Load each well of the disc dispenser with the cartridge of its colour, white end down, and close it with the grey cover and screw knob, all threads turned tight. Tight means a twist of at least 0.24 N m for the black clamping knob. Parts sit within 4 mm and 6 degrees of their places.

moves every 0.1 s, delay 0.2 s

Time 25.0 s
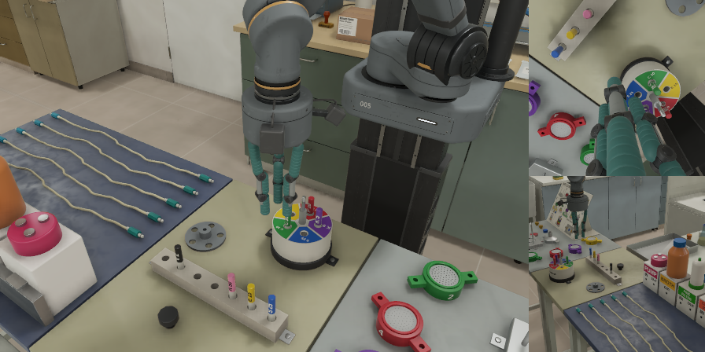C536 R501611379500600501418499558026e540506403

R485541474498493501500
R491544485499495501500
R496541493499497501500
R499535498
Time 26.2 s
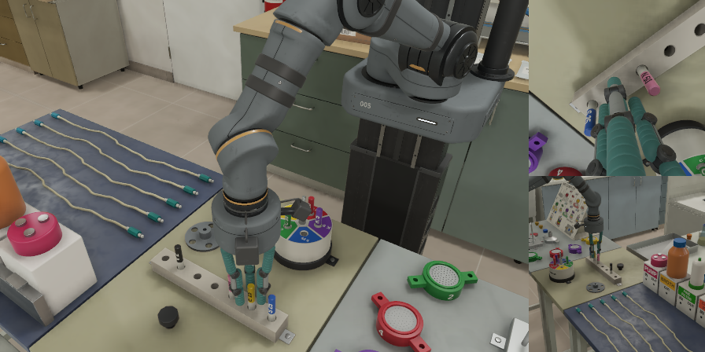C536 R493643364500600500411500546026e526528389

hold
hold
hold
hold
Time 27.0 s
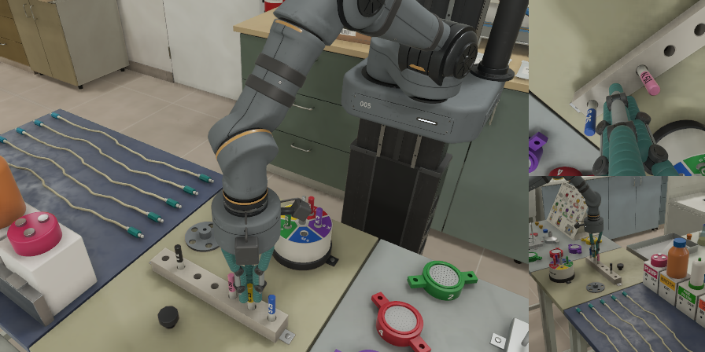C536 R492643364500600500411500546011e526528389

R502465503500497500500
R505461512500495500500
R508461522500492499500
R512466533500490499500
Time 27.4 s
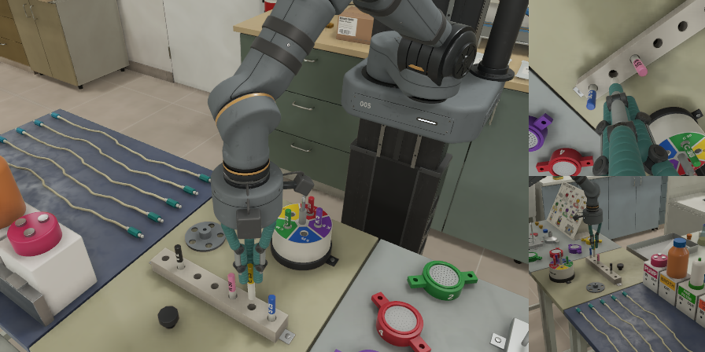C536 R493629365499600500410499543011e529520392

R516474541501490499500
R518482545501490500500e523478528
R519487546501490500500e522481527
R519489547501490499500e519484526
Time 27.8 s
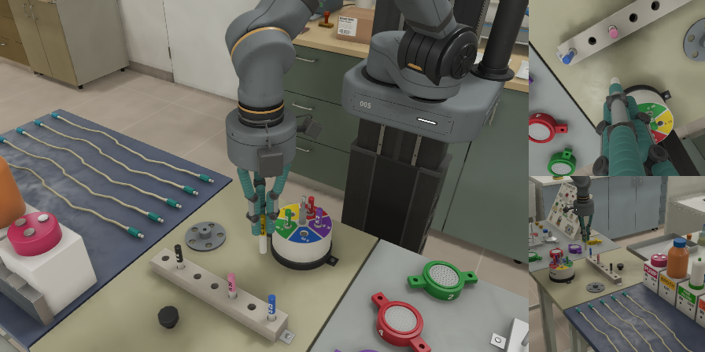C536 R499615380499600499405500530011e537506404

R518492547502491499500
R518499547502491499500
R517507544501490500500
R513518534501491500500
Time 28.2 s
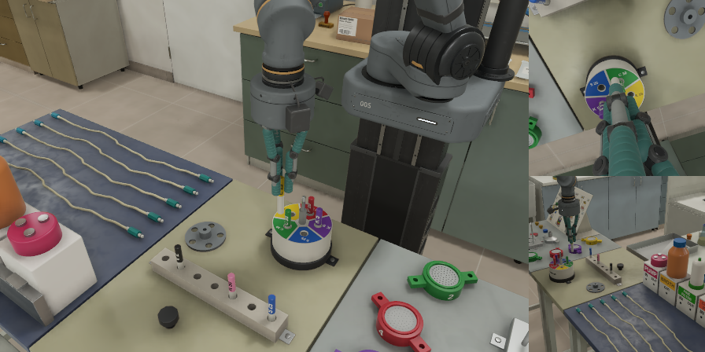C536 R508611403499600499401500514011e549497418

R509527523501493499500
R504527512501496499500
R501520504
R501510501
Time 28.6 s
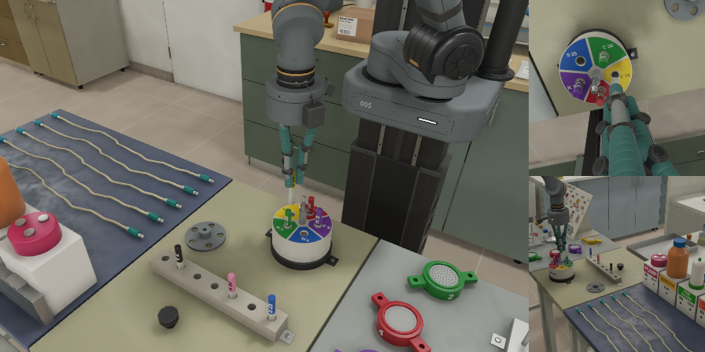C536 R512621414500600499400500503011e545499421

hold
hold
hold
R500505500
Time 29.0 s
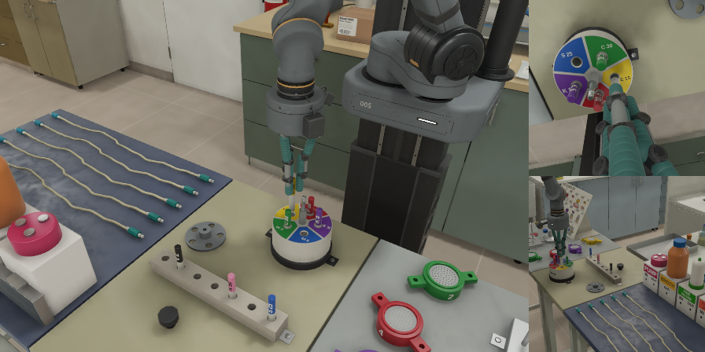C536 R513624414500600499400500503011e543500421

R500510500
R500512500
R500513500
R500515500
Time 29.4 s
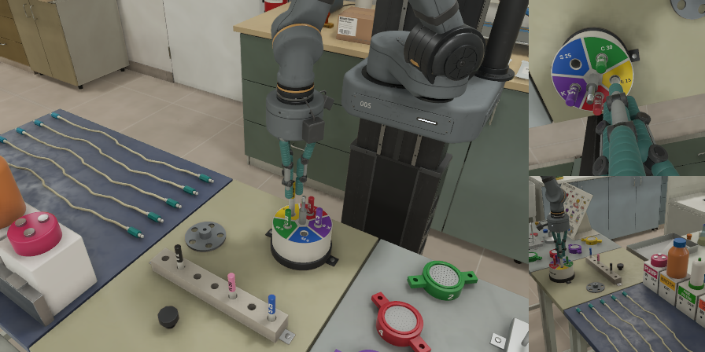C536 R513627414500600499400500503011e540502420

R500517500
R500516500
R500514500
R500509500
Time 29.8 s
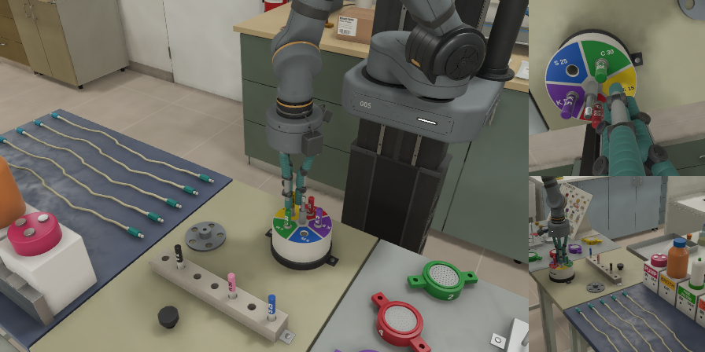C536 R513633414500600499400500503011e536505419

R500504500
R500502500
R500502500501499500500
hold
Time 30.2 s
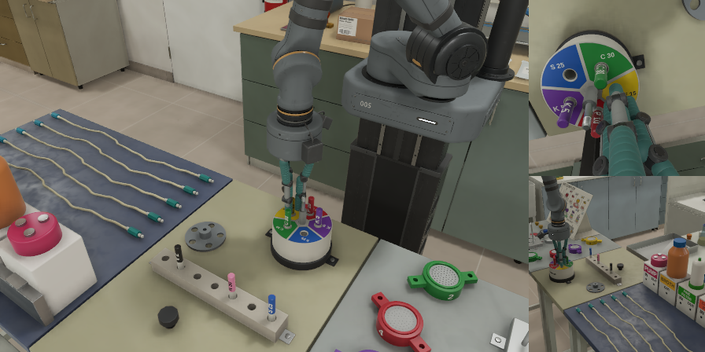C536 R513636414500600499400500503011e533508419

R499502500500500500500
hold
hold
R500502500500500500515
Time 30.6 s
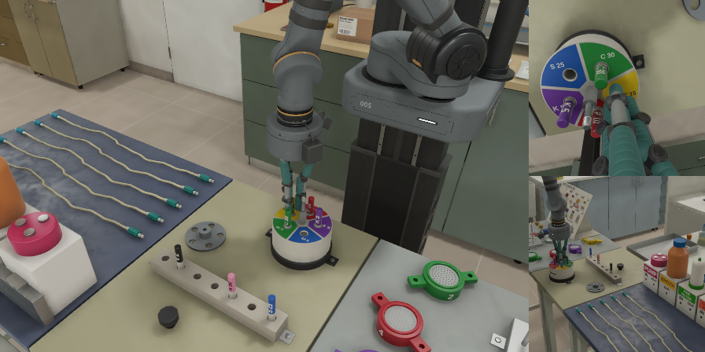C536 R513636414500600500400500502011e533508418

hold
hold
hold
hold
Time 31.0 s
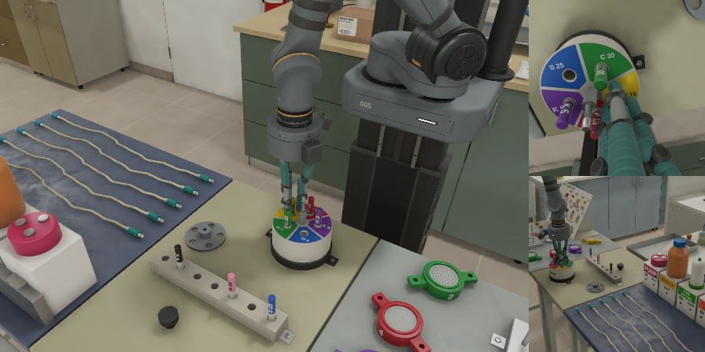C536 R513637414500600499400500503024e533508419

hold
R499498500
R500490500
R500480499
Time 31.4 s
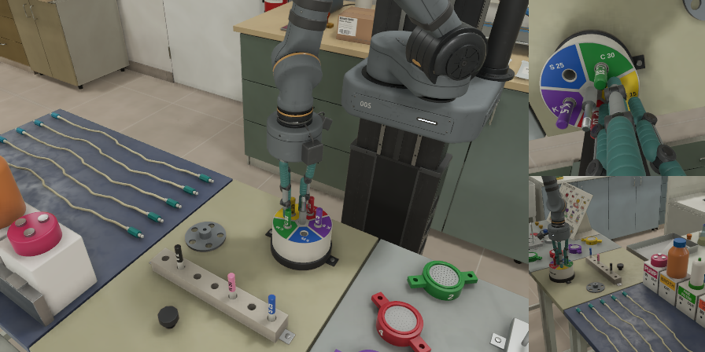C536 R513637414500600500400500502026e533508419

R500469499500499500500
R500461499500498500500
R499458494500497500500
R497460486500497500500
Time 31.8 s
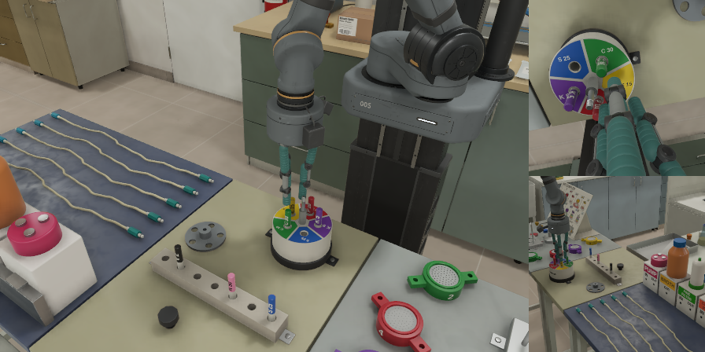C536 R513624414499600499400499501026e543500421

R494472473500496499500
R493486461500496499500
R491501453500496499500
R490511450500495500500
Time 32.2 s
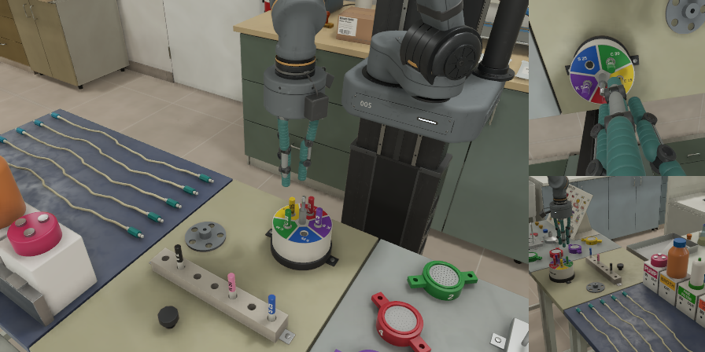C536 R510611403500600500400500496026e550496418

R490516450500495500500
R491517450499496500500e484522469
R490518450499496500500e486524469
R491519451499496501500
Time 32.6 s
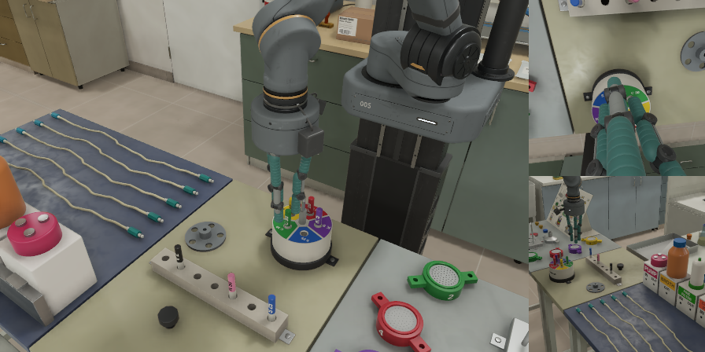C536 R506617381500600501401500489026e542504405

R491520453498496501500
R491521459498496500500
R494526473498497500500
R497531487
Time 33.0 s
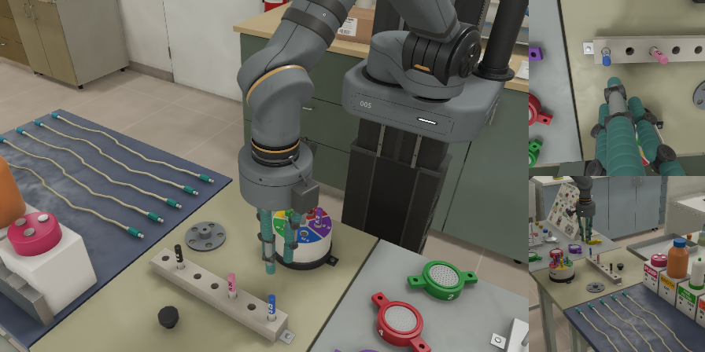C536 R502624364500600501401500484026e538512395

R499531496
R499527499499500501500
R499523500
R500518500
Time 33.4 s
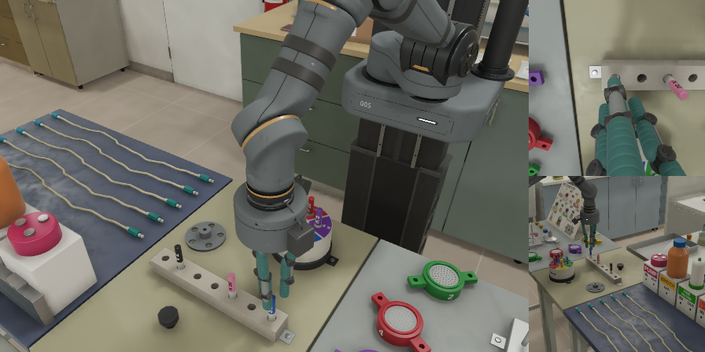C536 R501638358500600500402500482026e532523387

R500510501
hold
hold
R500500500
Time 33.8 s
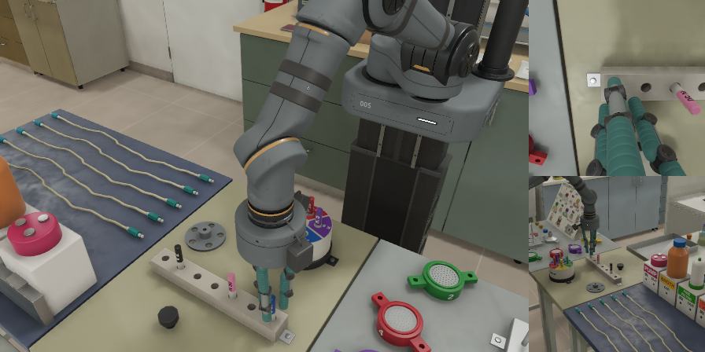C536 R501643358500600500402500482026e531526385

R500500500500500500482
hold
R500500500
hold
hold
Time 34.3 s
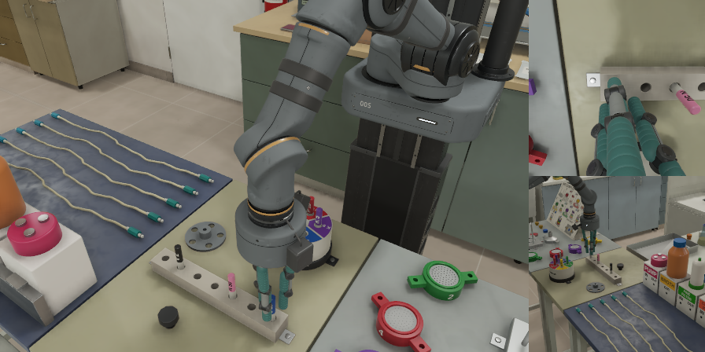C536 R501643358500600500402500482019e531526386

hold
R500498500
R500490500500500500496
R500480500500499500500
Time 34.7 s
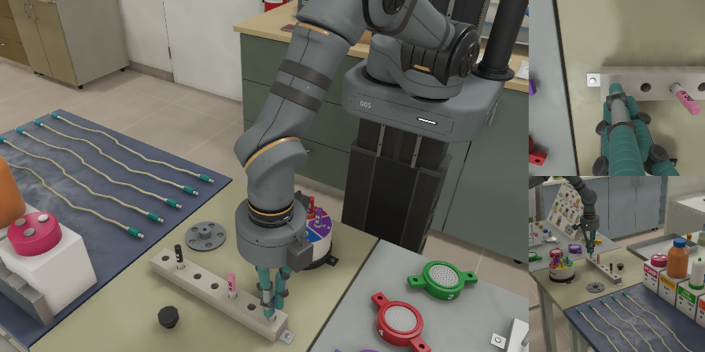C536 R501643358500600500402500482011e531526386

R501470502500498500500
R503464507500497500500
R508465520500496499500
R514470534501495499500
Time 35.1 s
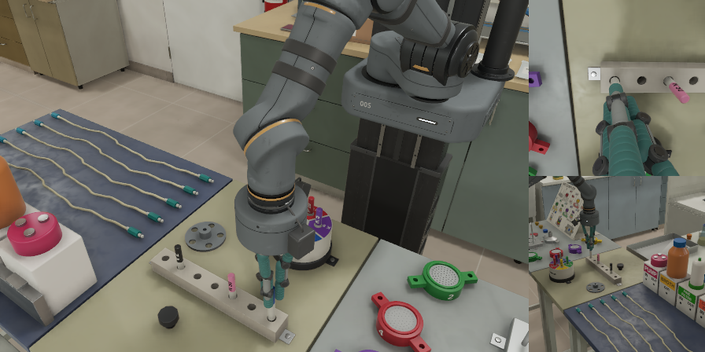C536 R501635358499600499402499480011e533521388

R518478544501494500500e522474529
R520485549501494500500e522478530
R521491550501494499500
R520495550501494499500
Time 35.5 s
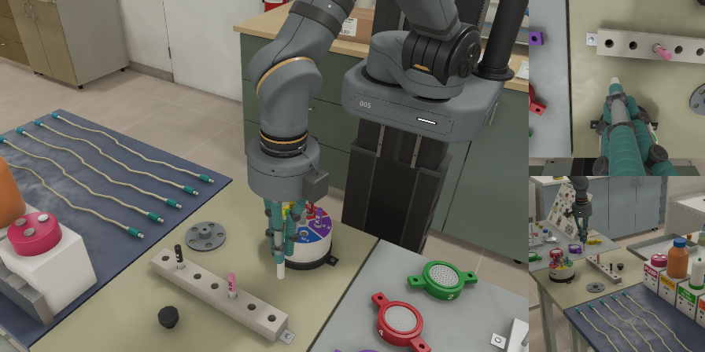C536 R506622372499600499404499473011e541508399

R518501546502494499500
R516505540502495500500
R511510525501497500500
R505513511
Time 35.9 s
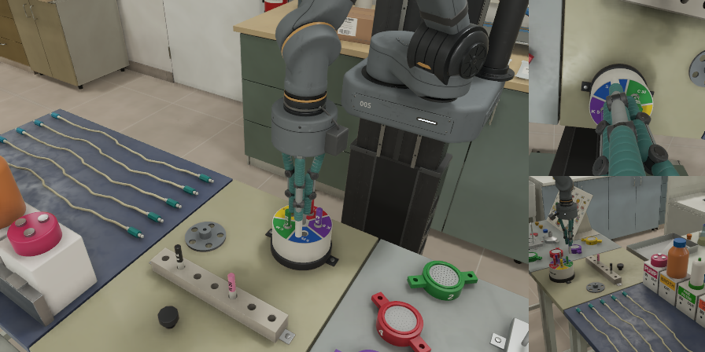C536 R515619393500600499407499465011e548500411

R501510503
hold
hold
hold
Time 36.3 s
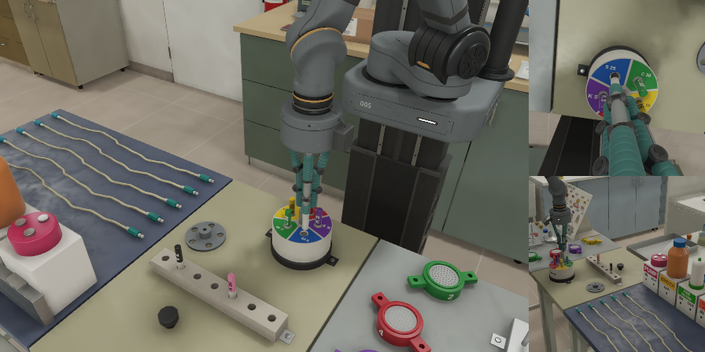C536 R518624399500600500407500462011e547500413

R499505500
R499510500
R499512500
R500512500
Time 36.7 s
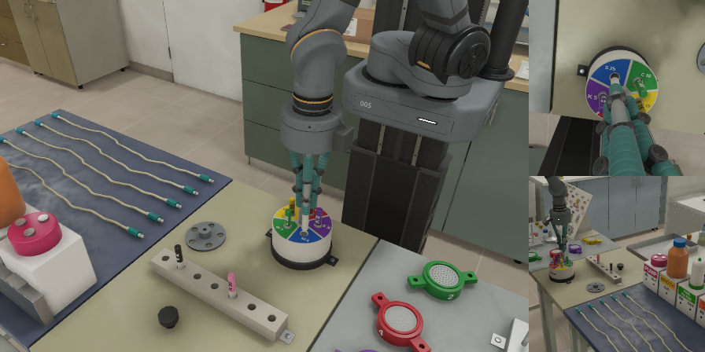C536 R518625399500600500408500462011e546501413

R501515501
R500518501
R500517500
R500513500
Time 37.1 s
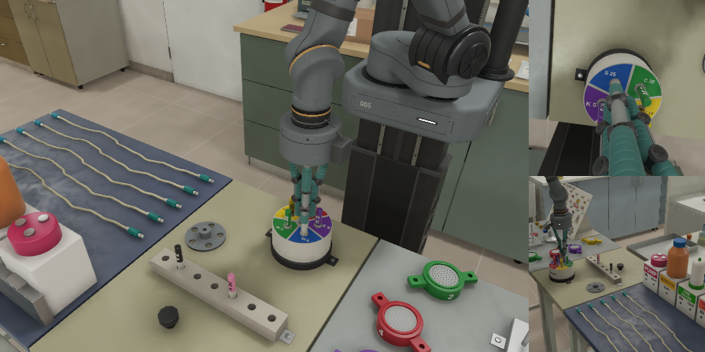C536 R518631400500600499408500462011e541505410

R500508500
R500505500
hold
hold
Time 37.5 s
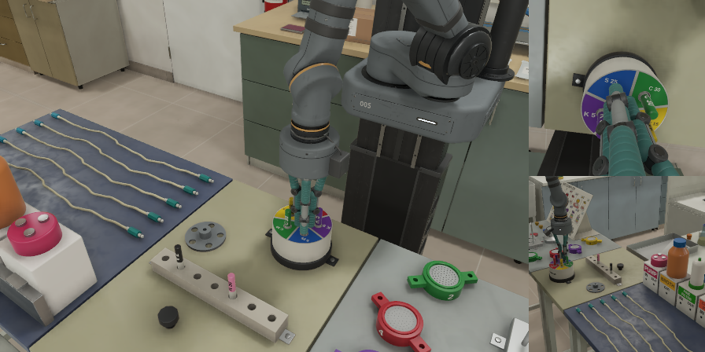C536 R518636400500600499408500462011e538508409

R500502500501500500515
hold
hold
hold
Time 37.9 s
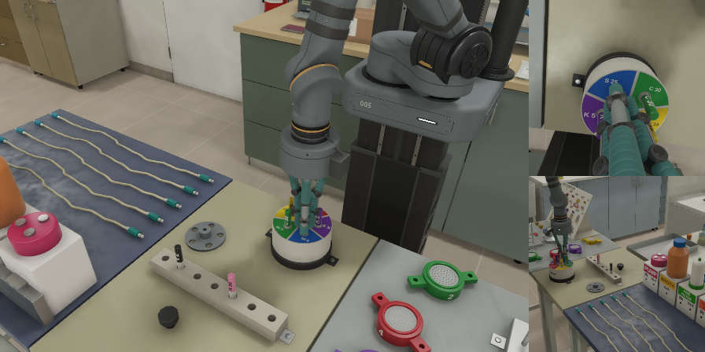C536 R518636400500600500407500462011e538508409

hold
hold
R500498500
R500490500
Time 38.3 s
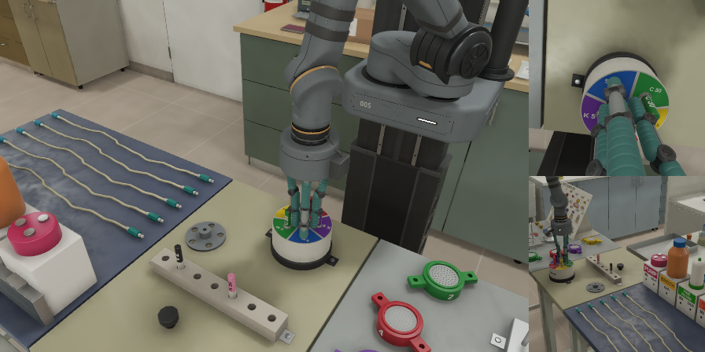C536 R518637400500600500408500462026e538508409

R500480500
R499469500
R496463501
R488466503
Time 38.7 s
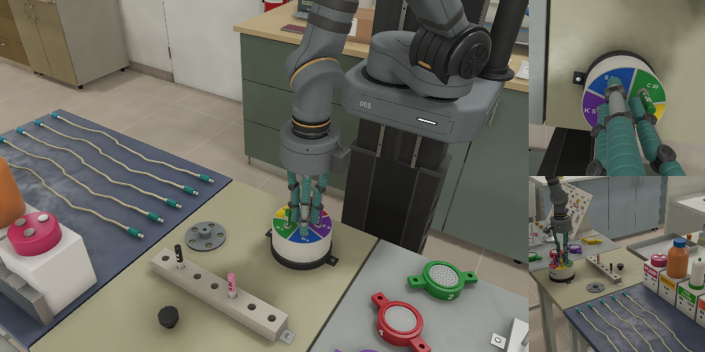C536 R518632400500600500407500462026e541505410

R478474506500499499517
R466489510
R457504513
R453516514e459517502
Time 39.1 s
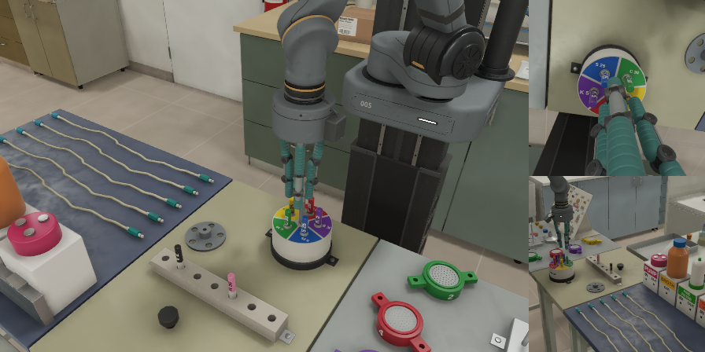C536 R513618401499600500408499462026e547498415

R453522515
R455525515
R455525514
R455527514
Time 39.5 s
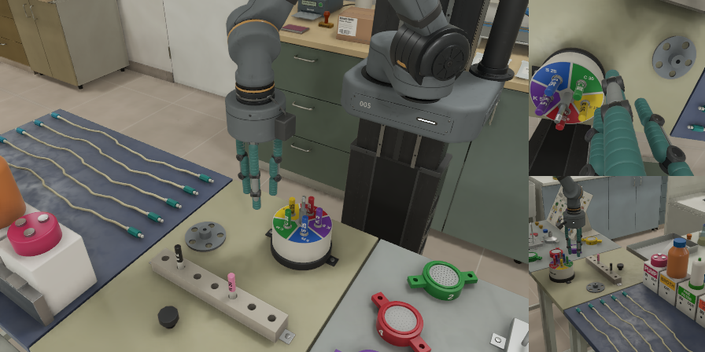C536 R492624408501600500408501461043e525507417

R457528513
R463531511
R470532509
R482528505
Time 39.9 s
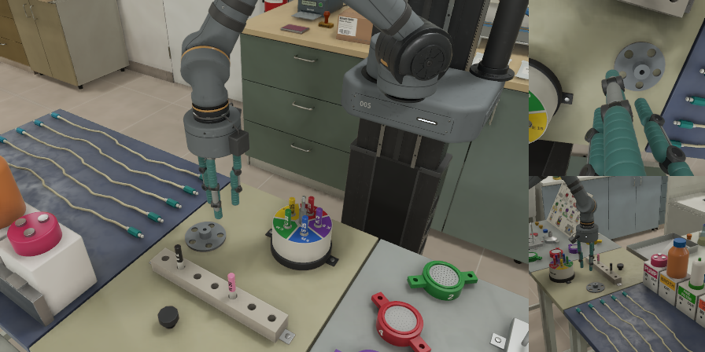C536 R473636414501600500408501461043e506518420

R492520502
R498510500
R500503500
hold
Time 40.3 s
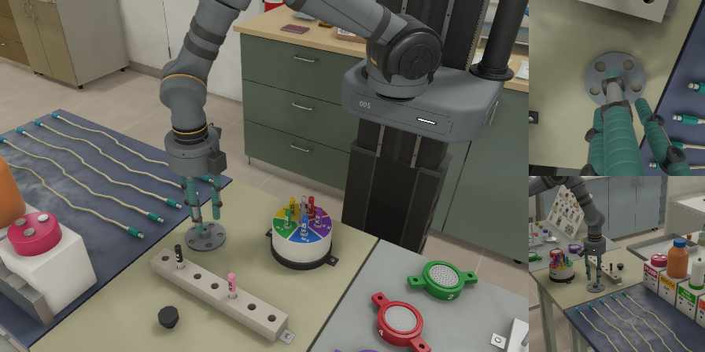C536 R466647416501600500408501461043e500525421

hold
R501507500
R501514500
R500515499
